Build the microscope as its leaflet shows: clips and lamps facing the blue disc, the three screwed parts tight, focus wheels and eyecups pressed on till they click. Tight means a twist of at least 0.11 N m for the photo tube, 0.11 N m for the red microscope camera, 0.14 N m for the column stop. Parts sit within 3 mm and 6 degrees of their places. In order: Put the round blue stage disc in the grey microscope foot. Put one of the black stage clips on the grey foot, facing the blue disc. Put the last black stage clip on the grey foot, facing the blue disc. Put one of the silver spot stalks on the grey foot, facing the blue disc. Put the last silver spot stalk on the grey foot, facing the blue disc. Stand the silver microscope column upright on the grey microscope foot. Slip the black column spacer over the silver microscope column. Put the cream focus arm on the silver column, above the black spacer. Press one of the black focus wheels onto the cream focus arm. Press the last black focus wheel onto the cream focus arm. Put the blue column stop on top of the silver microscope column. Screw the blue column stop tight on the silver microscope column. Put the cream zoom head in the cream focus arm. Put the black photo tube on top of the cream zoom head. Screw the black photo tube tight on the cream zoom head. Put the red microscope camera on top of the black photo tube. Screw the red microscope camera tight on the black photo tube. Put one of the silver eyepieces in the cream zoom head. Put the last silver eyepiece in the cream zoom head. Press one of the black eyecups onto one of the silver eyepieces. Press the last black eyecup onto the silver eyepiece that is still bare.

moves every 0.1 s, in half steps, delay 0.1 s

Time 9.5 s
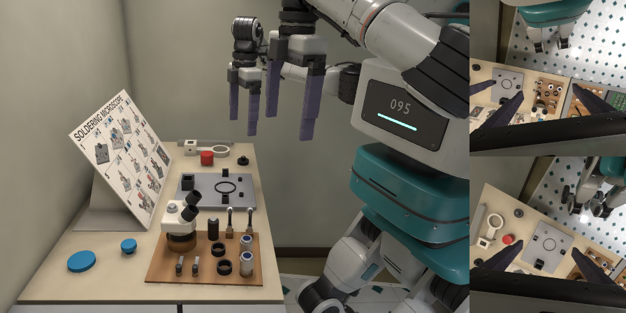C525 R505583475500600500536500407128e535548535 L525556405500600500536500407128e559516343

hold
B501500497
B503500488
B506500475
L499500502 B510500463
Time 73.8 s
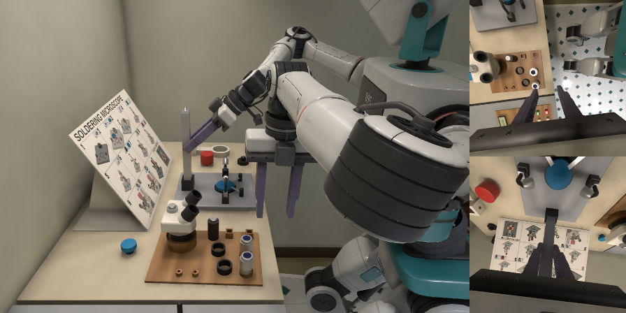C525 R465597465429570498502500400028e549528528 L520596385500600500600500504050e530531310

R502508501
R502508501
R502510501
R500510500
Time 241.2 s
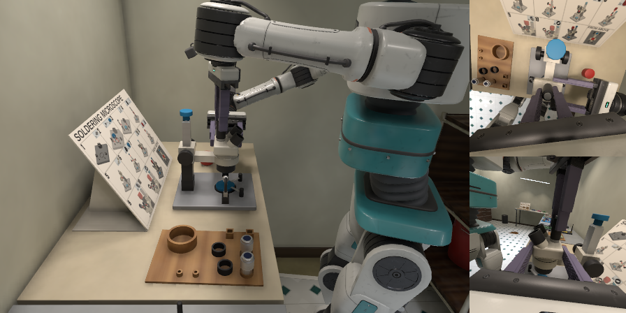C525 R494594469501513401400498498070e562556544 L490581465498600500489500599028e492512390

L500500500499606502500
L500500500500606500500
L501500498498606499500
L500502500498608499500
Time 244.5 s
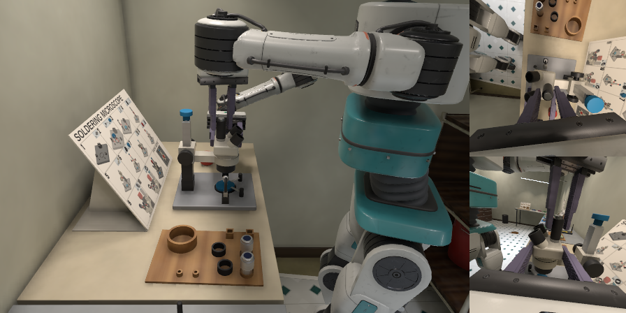C525 R493594469502513401400498498070e561556544 L490581465499600500408499461036e492515390

L500500500503400499500
L500500500503396499500
L500500500502396501500
L500500500500396500500
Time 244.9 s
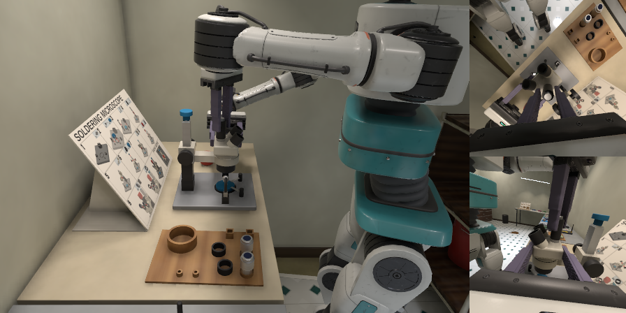C525 R493594469502513401400498498070e561557544 L490581465499600501462500407036e492515390

L500500500501396498500
L500500500503396499500
L500500500503394499500
L500500500502394501500
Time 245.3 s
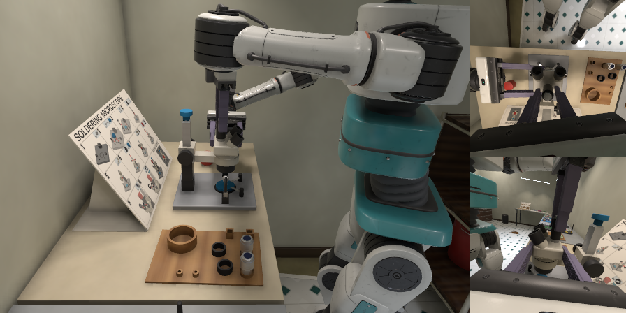C525 R493594469502513401400498498070e561557544 L490581466499600501541501409036e492515390

L498500499502396501500
L500500500503396499500
L500500500503396499500
L500500500502396501500
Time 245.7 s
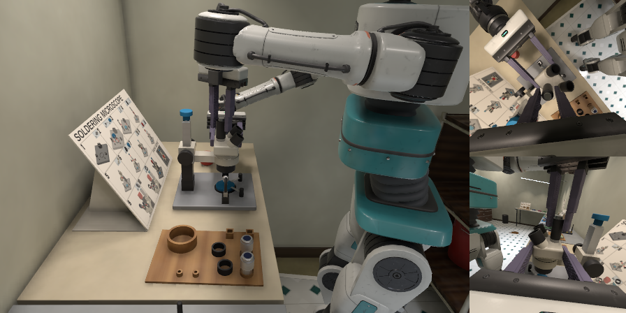C525 R493594469502513401400498498070e561557544 L490581465499600501594502466036e492514390

L500500500502396501500
L500500500503396499500
L500500500503396499500
L500500500502396501500
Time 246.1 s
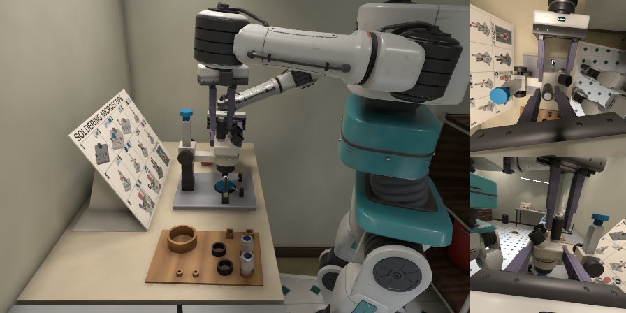C525 R493594469502513401400498498070e561557544 L490581465498600501590501544036e492514390

L500500500502396501500
L500500500503396499500e501488503
L500500500503396499500
L500500500503396499500
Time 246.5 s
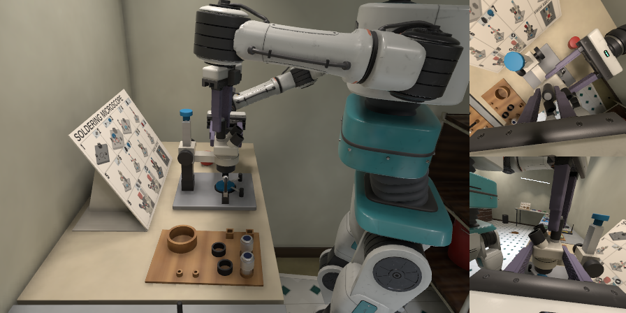C525 R493594469502513401400498498070e561556544 L490581465498600501530500595036e492512390

L500500500501396498500
L500500500500394500500
L501500498502394501500
L501500498503398499500
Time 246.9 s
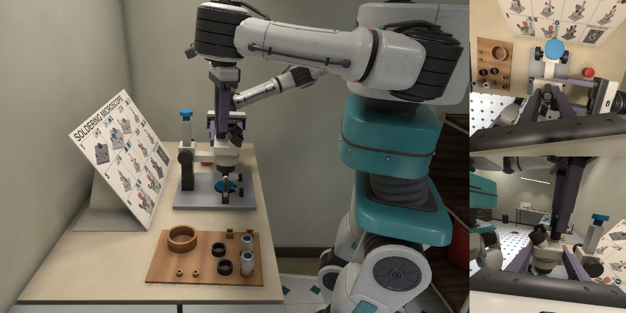C525 R493594469502513401400498498070e561556544 L490581465498600500452499588036e492511390

L500500500501432498500
L499500502500474500500
hold
L500498500500502500494
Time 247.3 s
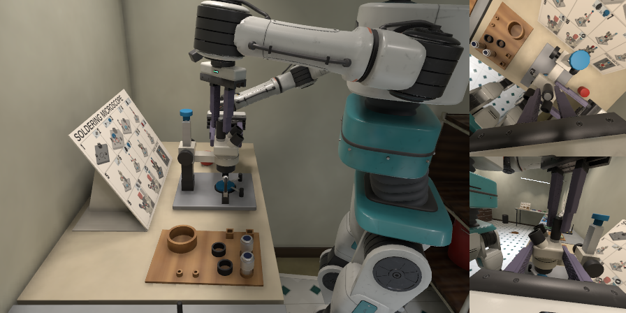C525 R493594469502513401400498498070e561556544 L490581465498600500427499569036e493511390

hold
L500500500
hold
L500500500500500500494
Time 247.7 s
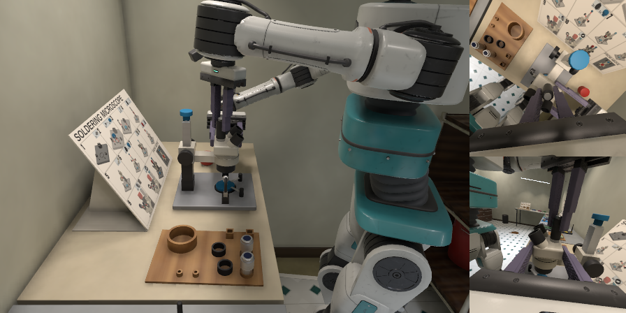C525 R493594469502513401400498498070e561556544 L490581465498600500428499569030e493511390

hold
L500500500500500500494
hold
L500500500500502500500
L500500500500536500500
L500500500498580499500
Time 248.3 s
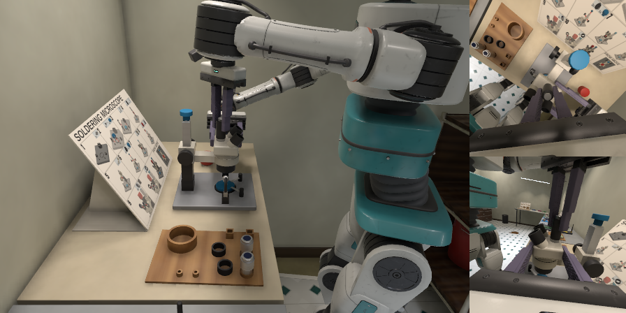C525 R493594469502513401400498498070e561556544 L490581465499600500436499577028e492511390

L500500500497602501500
L500500500497606501500
L502502501498606499500
L500502500498606499500
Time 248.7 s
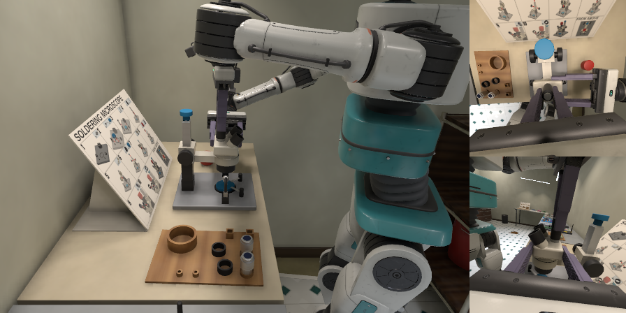C525 R493594469501513401400498498070e562556544 L490581466498600500508500600028e492512390

L500500500498608499500
L500500500500608500500
L501500498499606502500
L500502500499606502500
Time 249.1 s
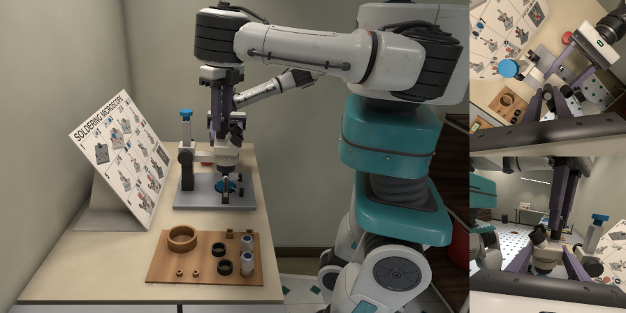C525 R493594469501513401400498498070e562556544 L490581465498600501578501563028e492513390

L500502500498606499500
L500500500498606499500
L500500500497608501500
L500500500497608501500
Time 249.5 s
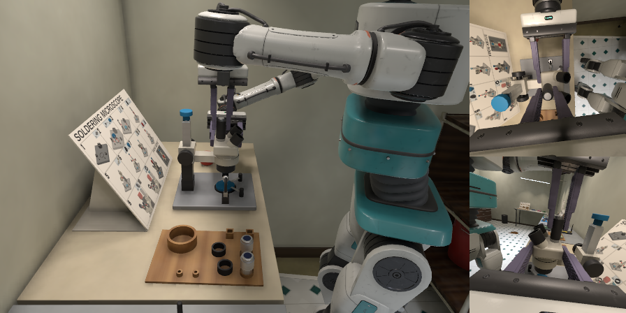C525 R493594469501513401400498498070e562557544 L490581465499600501599502488028e492514390

L500500500497606501500
L502500501497606501500
L502500501497608501500
L502500501499608502500e500496500
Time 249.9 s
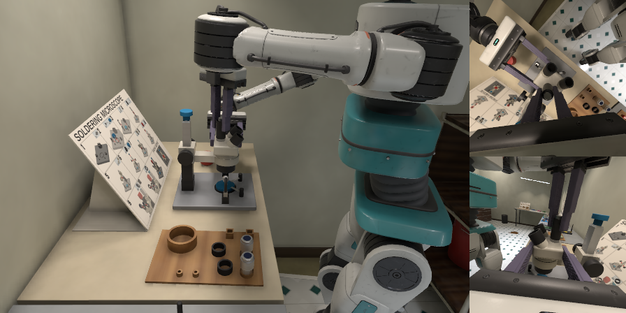C525 R494594469501513401400498498070e562556544 L490581465499600501560501420028e492515390

L500500500500606500500
L500500500498606499500
L500502500499608502500
L500502500499608502500
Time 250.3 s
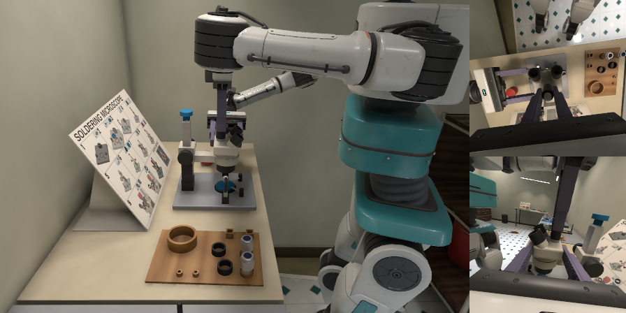C525 R493594469501513401400498498070e562556544 L490581465499600500483500401027e492515390

L498500499499606502500
L497500501500606500500
L500500500498606499500
L500500500497604501500
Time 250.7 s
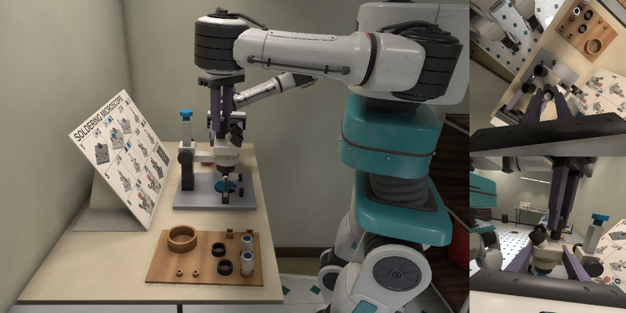C525 R493594469501514401400498498070e562556544 L490581465499600500418499443028e492516391

L501500503500572500500
hold
L500500500500506500500
hold
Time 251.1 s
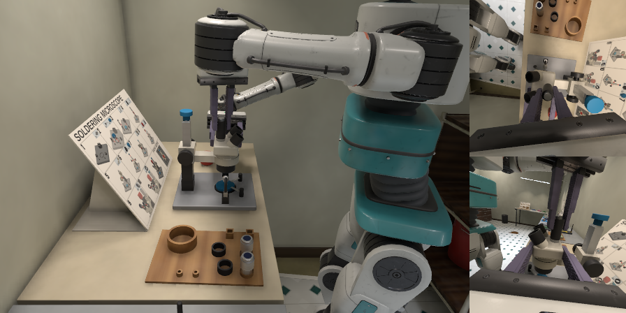C525 R493594469501513401400498498070e562556544 L490581465499600500404499471027e492516391

L500500500500502500514
L500500500500502500511
hold
hold
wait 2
